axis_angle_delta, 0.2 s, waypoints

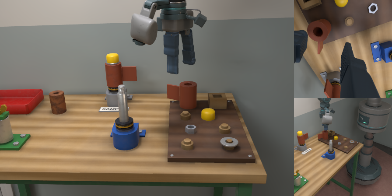R 652 29 133, 0 2 -100, 35 93 2, 63. Camera 424 831 399, 33 -86 -39, -94 -34 -5

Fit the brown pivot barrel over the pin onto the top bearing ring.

position: -1.0 -3.1 -2.4; rotation: -0.13 0.04 -0.99 8.3
